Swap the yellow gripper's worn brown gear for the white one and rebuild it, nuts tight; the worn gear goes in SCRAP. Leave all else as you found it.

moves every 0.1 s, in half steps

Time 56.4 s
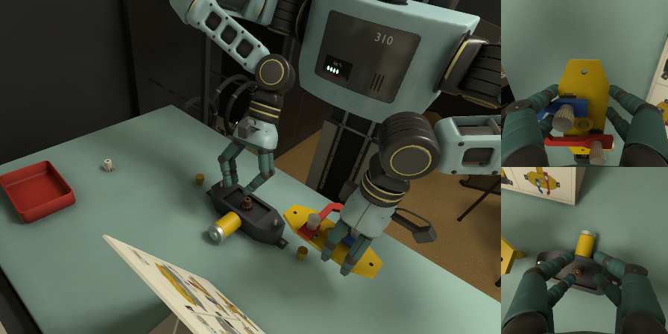C539 R511611371479588457410500543025t519479632i519521631m481521631r481479631e467535442 L557611336497600503435501424063t519539630i519459631m481459631r481539631e630534325

R527518484491500504500
R510516495
R503512502
hold
hold
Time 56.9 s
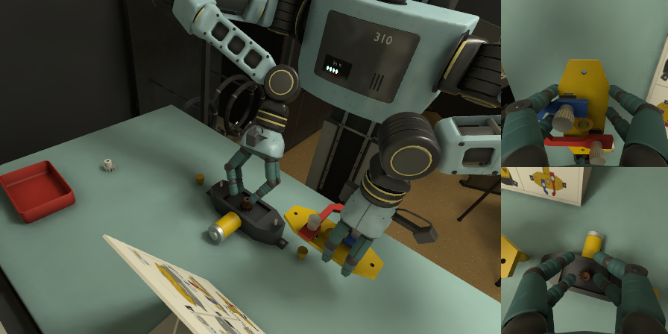C539 R513614369478587455410500543025t519479632i519521631m481521631r481479631e468537437 L557611336498600503435501424063t519539630i519459631m481459631r481539631e631534325

hold
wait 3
R498498503
L498496503
hold
hold
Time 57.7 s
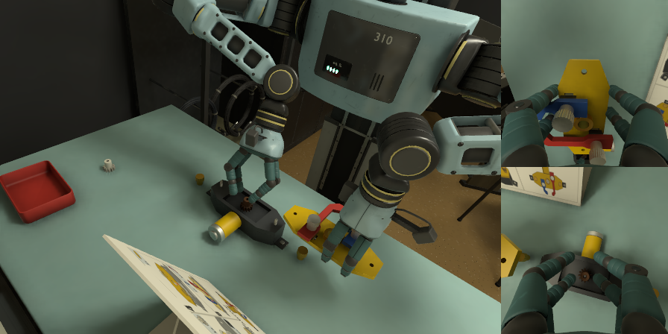C539 R513614369479587455410500543025t519479632i519521631m481521631r481479631e468537437 L556611336498600503435501424063t519539630i519459631m481459631r481539631e630534325

L501494503
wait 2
R500504504
R500508504
R500514504
R501518503
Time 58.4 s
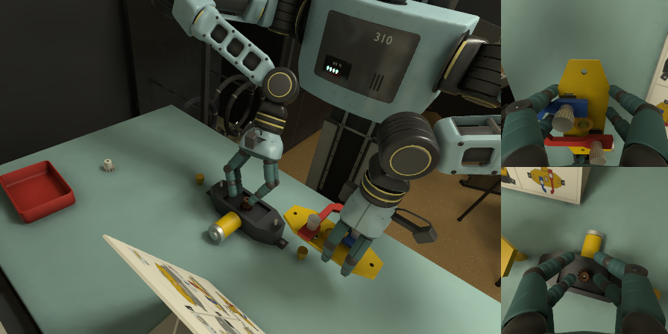C539 R513616369479587455410500543025t519479632i519521631m481521631r481479631e468538437 L556611336498600503435501424063t519539630i519459631m481459631r481539631e631534325

R501522503
R502522501
R501518503
R501514503t500506500i500495500m500495500r500505500
R501508503500496500500e501498498
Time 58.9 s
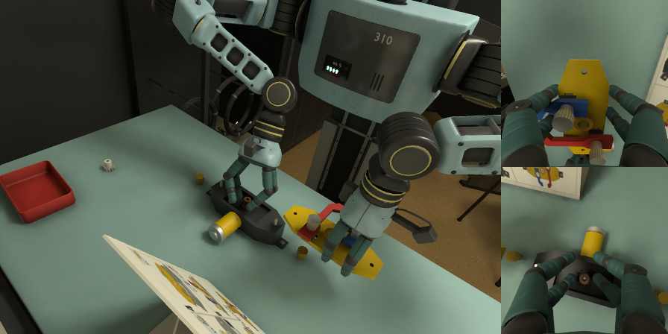C539 R513620369479587455410500543021t519482632i519519631m481519631r481481631e468541436 L556611336498600503435501424063t519539630i519459631m481459631r481539631e631534325

R501502503500492500500t500506500i500495500m500495500r500505500
R502498501500494500500t500502499i500498499m500498499r500502499
R501498503500498500500t500505498i500493498m500493498r500507498
R501500503500502500500t500501500i500498500m500498500r500503500
Rt500503499i500496499m500496499r500504499
